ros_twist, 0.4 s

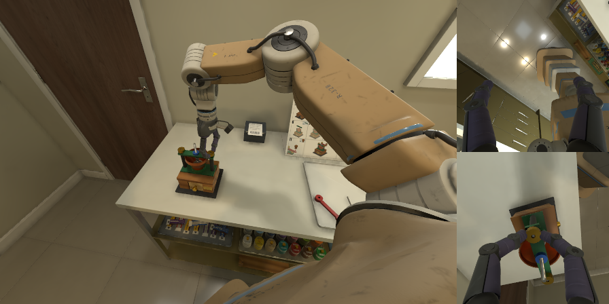R 492 -260 185, 0 0 -100, -44 90 0, 18, tips 0 -17 146, 0 18 146. L 317 298 438, 0 0 -100, 0 -100 0, 126, tips 0 75 146, 0 -74 147. Base. Head -36 42. Camera 88 -49 590, 60 -43 -67, -58 -81 0

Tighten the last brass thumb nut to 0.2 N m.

right_twist: {linear: {x: -0.002, y: 0.000, z: 0.000}, angular: {x: 0.00, y: 0.00, z: -2.08}}
right_gripper: {position: 0.003}
right_thumb: {thumb_x: 0.000, thumb_y: 0.000, thumb_z: 0.000}
right_index: {index_x: 0.000, index_y: 0.000, index_z: 0.000}
left_twist: {linear: {x: 0.000, y: 0.000, z: 0.000}, angular: {x: 0.00, y: 0.00, z: 0.00}}
left_gripper: {position: 0.126}
left_thumb: {thumb_x: 0.000, thumb_y: 0.000, thumb_z: 0.000}
left_index: {index_x: 0.000, index_y: 0.000, index_z: 0.000}
cmd_vel: {linear: {x: 0.000, y: 0.000}, angular: {z: 0.000}}
head: {pan: 0.00, tilt: 0.00}
